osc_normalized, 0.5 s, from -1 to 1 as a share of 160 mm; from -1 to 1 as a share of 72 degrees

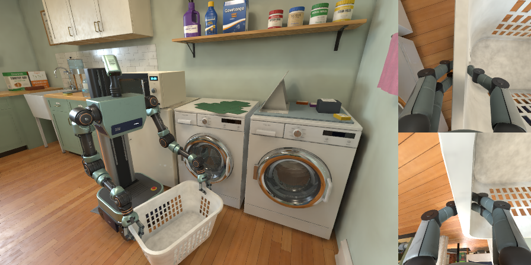R 462 -256 296, 34 -5 -94, 16 99 1, 6, tips 0 -8 143, 12 13 146, -12 18 146. L 552 289 297, 33 -7 -94, -17 -99 1, 4, tips 0 11 145, 12 -15 146, -12 -5 145. Base. Camera 1225 -620 1195, -58 73 -35, 79 61 -3

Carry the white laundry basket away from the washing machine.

[0.000, 0.000, 0.000, 0.000, 0.000, 0.000, 1.00, 0.000, -0.002, 0.006, 0.000, 0.000, 0.000, 0.000, -0.006, -0.002, 0.000, 0.000, 0.000, 0.000, 0.000, 0.000, 1.00, 0.000, 0.000, 0.000, 0.000, 0.000, 0.000, 0.000, 0.000, 0.000, 0.109, 0.057, -0.105]
